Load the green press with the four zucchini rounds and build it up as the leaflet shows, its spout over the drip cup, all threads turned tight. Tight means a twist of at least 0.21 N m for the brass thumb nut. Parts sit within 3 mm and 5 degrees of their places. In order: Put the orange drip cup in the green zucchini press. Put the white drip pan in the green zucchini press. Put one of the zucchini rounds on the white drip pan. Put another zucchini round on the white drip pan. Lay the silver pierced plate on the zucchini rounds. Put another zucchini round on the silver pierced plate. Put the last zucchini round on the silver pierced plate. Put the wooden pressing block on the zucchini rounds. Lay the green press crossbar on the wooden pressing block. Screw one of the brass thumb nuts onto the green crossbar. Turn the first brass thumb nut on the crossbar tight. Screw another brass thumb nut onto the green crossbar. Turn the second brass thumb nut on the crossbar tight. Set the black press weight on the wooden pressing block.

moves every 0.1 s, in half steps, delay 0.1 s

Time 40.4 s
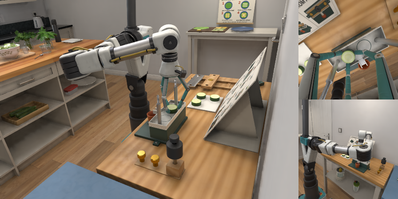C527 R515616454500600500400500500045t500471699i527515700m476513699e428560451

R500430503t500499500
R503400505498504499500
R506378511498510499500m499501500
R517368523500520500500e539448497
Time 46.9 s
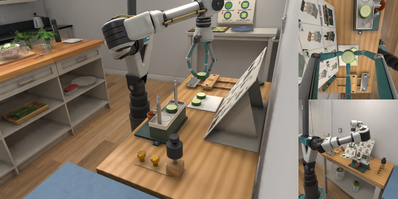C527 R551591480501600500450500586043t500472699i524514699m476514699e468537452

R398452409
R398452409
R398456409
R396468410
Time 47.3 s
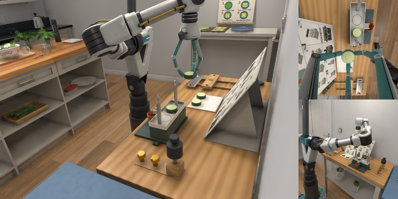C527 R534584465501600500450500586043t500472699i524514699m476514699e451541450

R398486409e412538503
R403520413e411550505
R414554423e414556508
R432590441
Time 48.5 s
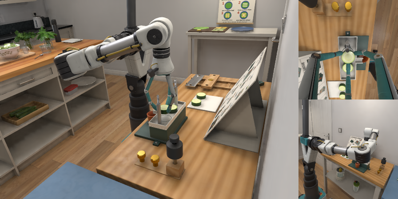C527 R507608440500600500450500586043t500472699i524514699m476514699e423561452

hold
hold
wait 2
R500502503t500506499i491495498m509494498
R500510503t500505499i493496498m508495498
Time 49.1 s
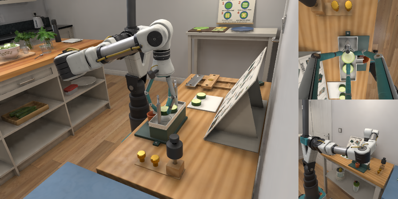C527 R507609440500600500450500586043t500472699i524514699m476514699e423561452

R500520503t500504499i494496498m507496498
R500528503m506496498
R499530504t500504500i495497499
R499526504t500503500m505497499
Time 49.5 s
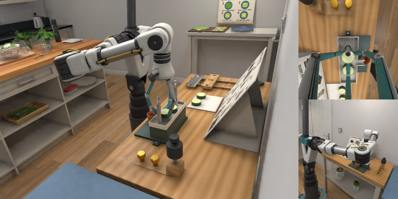C527 R507612440500600500450500586043t500472699i524514699m476514699e422562453

R499516504i496498499
Rt500504499m504497499
hold
hold
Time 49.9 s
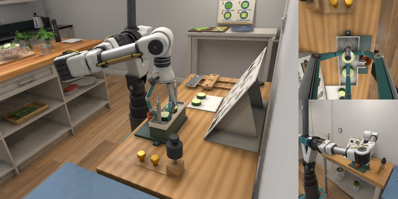C527 R507616440500600500450500586044t500471699i524514699m475514699e422562453

R499500502t500502500i498499500m502499500
Rt500500501i500500501m501500500
Rt500499500i501500500m499501500
Rt500498500i502501500m499501500
R499494502m499501500
R499484502t500498500
R499462502i503501500
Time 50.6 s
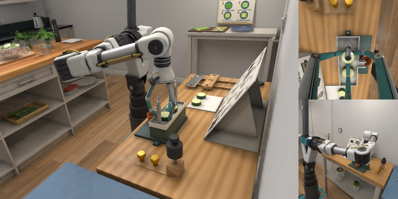C527 R507615440500600500450500586047t500470700i525514699m474515699e422562453

R500438506t500499500i501501500
R502406510
R506382518500496500500
R511368533500492500500i501500501e534452495
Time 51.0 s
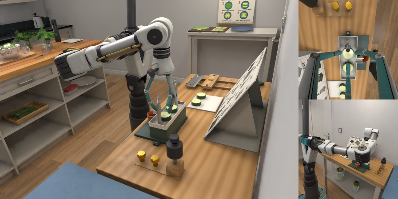C527 R507605440500600500450500586049t500468700i527515699m473515699e423561452

R518370555500490500500m499501500
R530392584500488500500
R540420609500486500500
R547460626500486500500
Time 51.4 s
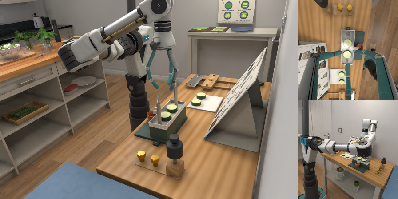C527 R511586449501600500445500583050t500468700i528515700m473516699e429552451

R551490634499486502500e551464496
R551514637500486500500e549468498
R552526638502486501500
R551530640503486500500
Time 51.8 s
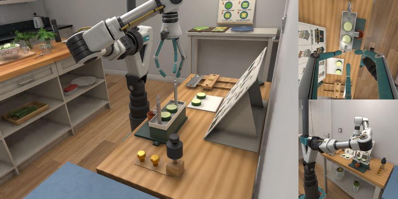C527 R519584470500600499438501579051t500468700i528515700m473516699e439545450

R551532640503486500500
R551532640501486498500e580464506
R551534637501486498500
R551534637501486498500
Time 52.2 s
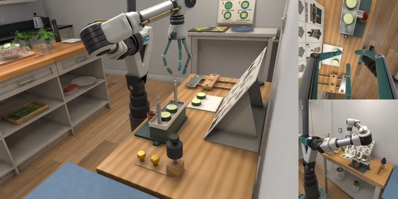C527 R528589492500600499432501574051t500468700i528515700m473516699e452539451

R551534637503486500500
R552532638503486500500e611464527
R551532640503486500500
R552532638501486498500
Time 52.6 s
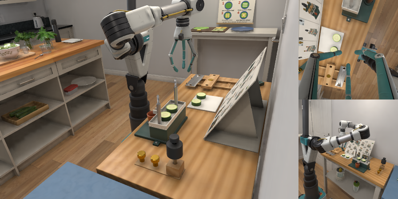C527 R537595514499600499427500568051t500468700i528515700m473516699e471532454

R550534638501486498500i500501500
R551534637501486498500
R551534637501486498500e621480571
R549538635501486498500
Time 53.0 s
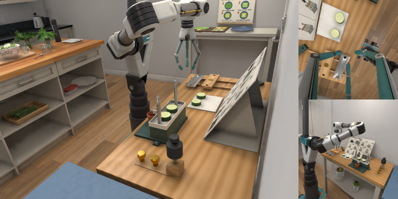C527 R545601536500600499421500562051t500468700i528516700m473516699e493526463

R549546633501486498500
R547556626501486498500
R542568613501486498500
R532572588501488498500
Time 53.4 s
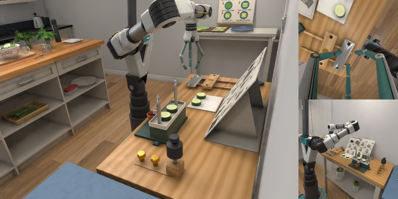C527 R554609558500600499417500555051t500468700i528516700m473516699e513524478

R520568560501490498500
R511550533
R503530515
R500514506
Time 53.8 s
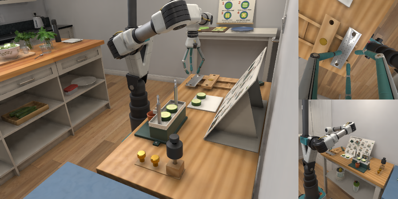C527 R558620567500600499414500551051t500468700i528516700m473516699e525529487

R497508503
hold
R500502503
R500500503
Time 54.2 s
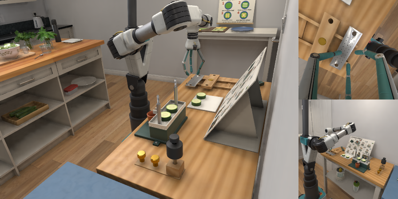C527 R558621567500600500414500551051t500468700i528516700m473516699e526530487

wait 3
Rt500496501i503501500m497502501
Rt500495501m497502500
Rt500495501
Rt500495501i502502500m498501500
Rt500495501i502502500m497501500
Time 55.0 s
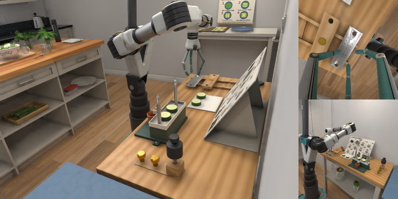C527 R558621567500600500414500551058t500464701i530517700m470518700e526530487

Rt500495501i502502500
Rt500496500
Rt500497500
Rt500497500i501500500
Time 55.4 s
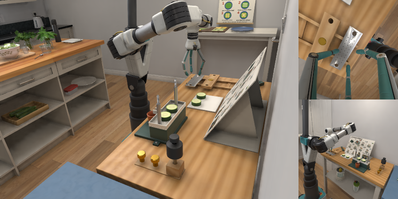C527 R558621567500600500414500551066t500457702i532519700m467519700e526530487

Rt500497500
Rt500497500
Rt500497500
hold
Rt500498500
R497506503500498500500t500494499
R497520503t500494499
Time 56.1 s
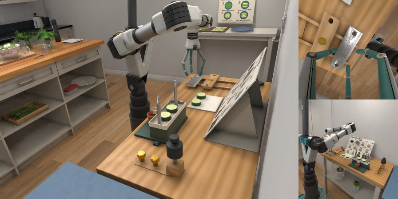C527 R558621567500600500414500551070t500451702i533519700m467519700e526530487

R497538503t500494499
R497552503t500493499e511522499
R499552502t500494499
R499544502
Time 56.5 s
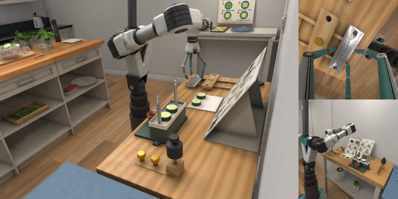C527 R557628567500600500413500550076t500442700i533519700m467519700e527532487

R499528502
hold
R500508503
hold
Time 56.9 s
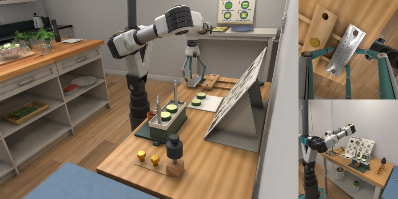C527 R557632567500600500413500550077t500440700i532518698m467519700e529534488

hold
R500496503
R500482503
R502464504
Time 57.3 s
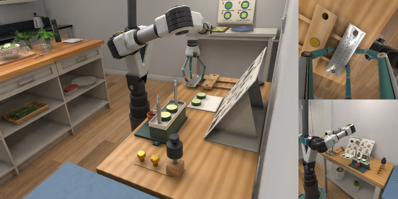C527 R557631568499600499413500550078t500440700i533518699m467519700e529534488

R500448506
R501450508501500498500
R501460508
R502476507
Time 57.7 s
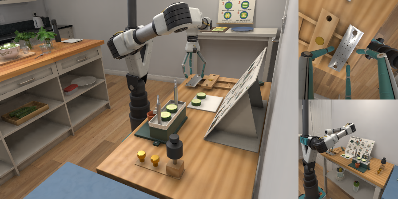C527 R558624568500600500413500550078t500440700i533519700m467519700e527531488

hold
hold
hold
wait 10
R500512503
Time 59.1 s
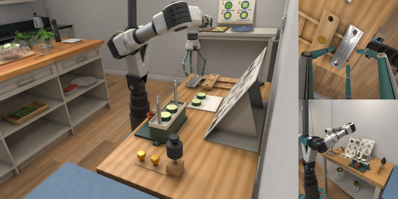C527 R558622569500600500413500550078t500440700i533519700m467519700e526530488

R500526503
R500542503
R500548503
R500542503
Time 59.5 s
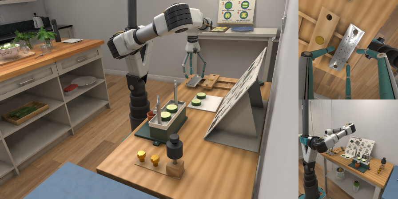C527 R558627569500600500413500550078t500440700i533519700m467519700e528532488

R497532503
R499518502
hold
hold
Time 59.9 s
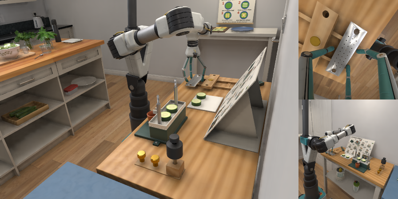C527 R558632568500600500413500550077t500440700i533519700m468519699e529535488

hold
Rt500512500i493496500m506497501
hold
Rt500512500
Rt500512499m502498500
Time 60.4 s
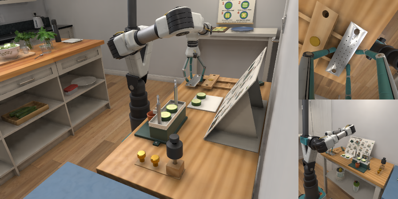C527 R558632568500600500413500550068t500446700i529517700m470517700e529535488

Rt500512499i498498500m502498500
Rt500512499i499497500
Rt500512499m501496500
Ri500496500
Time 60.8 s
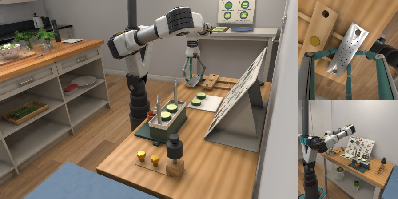C527 R558632568500600500413500550063t500452700i527518700m473519701e529535488

Rt500512499m500496500
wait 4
R497502503
hold
hold
hold
R500492503
R499482502
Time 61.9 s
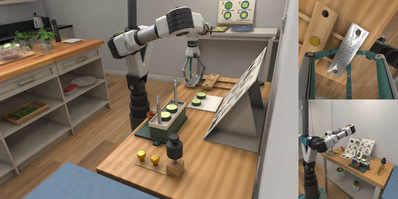C527 R558633569500600500413500550063t500453700i527519700m472520701e529535488

R496460499
R491436492e472466486
R480410475
R466394454
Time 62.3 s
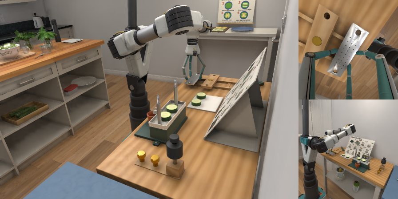C527 R558629568500600501413500550064t500454700i527520701m472520701e528533487

R450396430
R437406411499500502500
R427424397
R424434392
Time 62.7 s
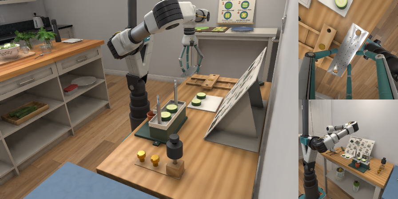C527 R551612558501600501413500550064t500454700i527520701m472520701e514526478

R424444386e363508413
R425448385e357518418
R428452382e352524427
R431454382
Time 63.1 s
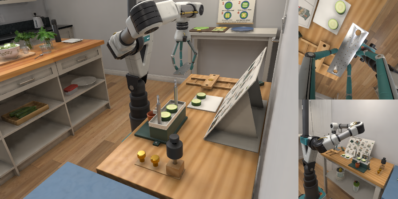C527 R538602539501600501413500550064t500454700i527520701m472520701e492526463

R436454378
R439452375
R443452374
R447452372e369550477
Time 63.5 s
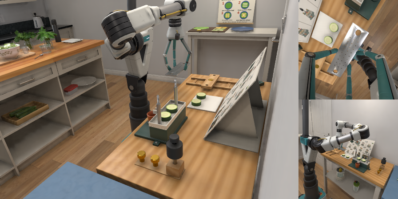C527 R527595519500600501413500550064t500454700i527520701m472520701e468533453

R450452372e378548485
R454452370e393546492
R458452368e406546495
R461454368e421540500
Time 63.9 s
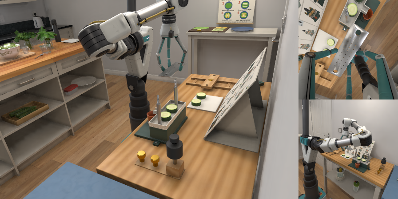C527 R519587497500600501413500550064t500454700i527520701m472520701e448541450

R465456366e435536502
R466460365e435520507
R467468363e437502514
R469480365497498500500e440494517
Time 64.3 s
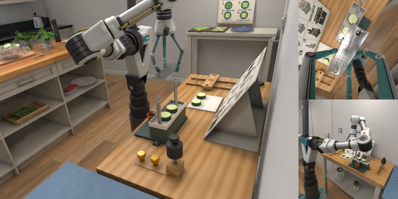C527 R513581475500600501413500550064t500454700i527520701m472520701e437546451

R473504384e453506512
R481526409e464522505
R489534445
R495528475
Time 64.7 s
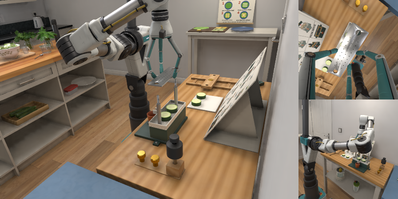C527 R508579456500600501413499549064t500454700i527520701m472520701e428547453

R498516493
R500510503
R500504503
hold
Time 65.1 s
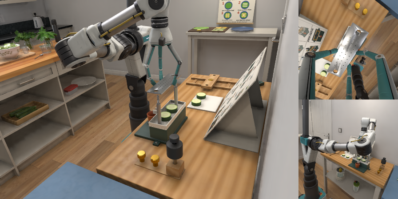C527 R507584451500600500413500549064t500454700i527520701m472520701e427549453

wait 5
R499494504
hold
hold
R504500501502502501500
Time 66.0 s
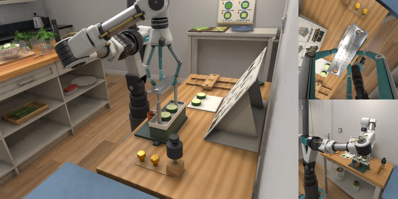C527 R507585451500600500413500549064t500454700i527520701m472520701e427549453

R510504498
R510516498
R507526498
R502540501
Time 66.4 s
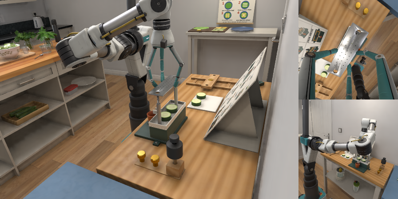C527 R509587450499600501413499550064t500454700i527520701m472520701e428549452

R500550503
R499550504500500500500
R499546504
R500550503
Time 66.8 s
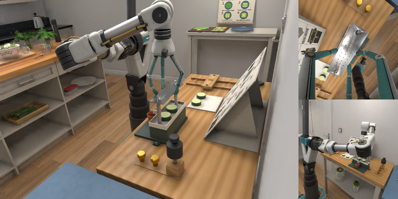C527 R509594450499600501413499550064t500454700i527520701m472520701e426552452

R499564504
R500576503
R500578503
R499562504
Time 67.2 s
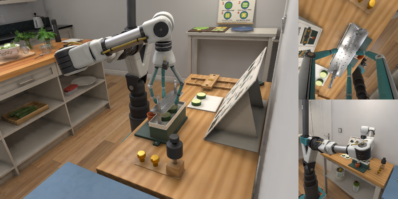C527 R509606450499600501413499550064t500454700i527520701m472520701e424556452

R499544504
R499522504
hold
hold
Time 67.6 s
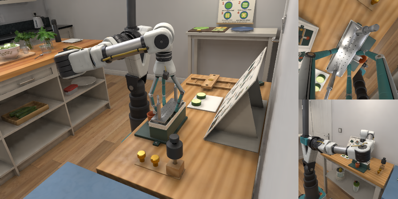C527 R509613450499600501413499550064t500454700i528520701m472521701e423559452

Rt500503500
Rt500504500
Rt500506499
Rt500508499
Rt500509499
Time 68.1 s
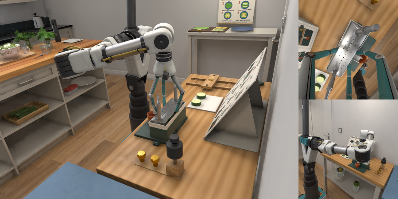C527 R509613450499600501413499550064t500453700i528519701m473520701e423559452

Rt500504500i499498500m500498500
Rt500499500i500499500m500499500
R499492502i501500500m499500500
R497484503t500498500i502501500m498501500
R501468511t500498500i503501500m497501500
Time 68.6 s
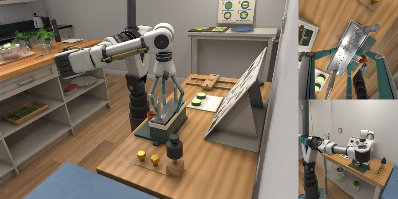C527 R509613450499600501413498550065t500451700i528520701m472520701e423559452

R505452525t500497500i503502500m497502500e510480501
R515450553t500492500i511505499m489504499e517468499
R527462585t500488500i517508499m482508499
R541482612t500489500i516507499m483506499
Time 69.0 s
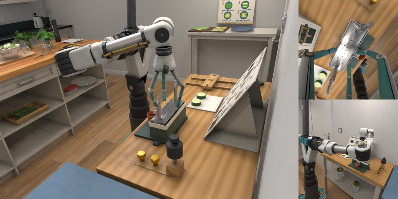C527 R510608453499600501413499550076t500447700i533522701m467523701e424556452

R554500621t500495499
R568510620t500501500i504501500
R580518612t500504500e590442494
R592522601501500498500t500504500e603442497
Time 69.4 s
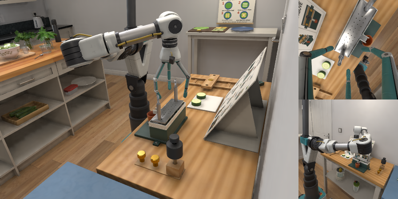C527 R518606470499600500413499550104t500437699i548529700m451529700e434548451

R603526589500500497500t500504500e614442503
R606530579t500503500
R607536566
R593540554
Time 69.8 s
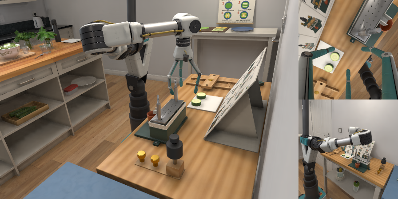C527 R534611485499600500413499550101t500442700i549529700m451529700e453537451

R571542540
R546538526
R522526514
R510514506
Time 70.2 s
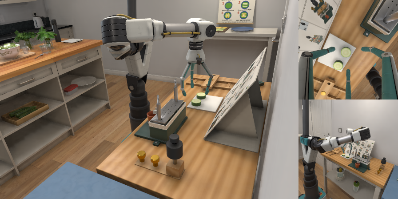C527 R547618493499600500413499550101t500443700i549529700m451529700e469535453

R502506504
hold
hold
hold
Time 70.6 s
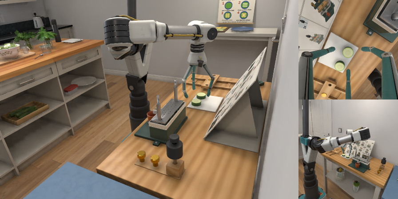C527 R549620493500600500413500550101t500443700i549529700m451529700e471536453

hold
R499500502t500505500i496497500m504497500
R499504502t500511500i491494500m509494500
R499508502t500512500i490494500m510494500
R500510503t500512500i490494500m510494500
